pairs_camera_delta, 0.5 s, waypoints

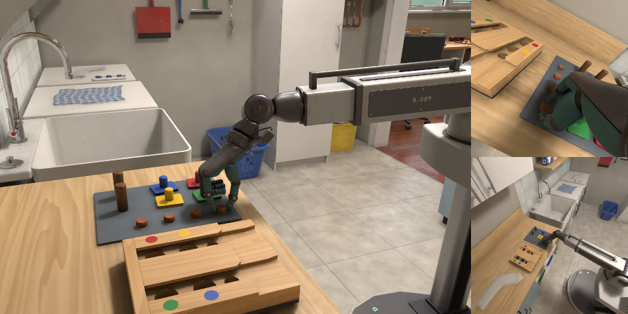R -34 107 899, 8 99 14, -94 12 -31, 8, tips 15 28 122, 16 65 122, 6 36 87, -9 32 79, -18 32 71. Base. Camera 1339, 0 -93 -38

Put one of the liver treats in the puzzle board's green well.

position x=+1 y=-1 z=+0 grip=-8 thumb thumb_x=+1 thumb_y=+14 thumb_z=-4 index index_x=+1 index_y=-10 index_z=-2 middle middle_x=+0 middle_y=-2 middle_z=-4 ring ring_x=+0 ring_y=-1 ring_z=-4 little little_x=+2 little_y=-1 little_z=-4 | base forward=-1 left=+0 turn_left=+0.0
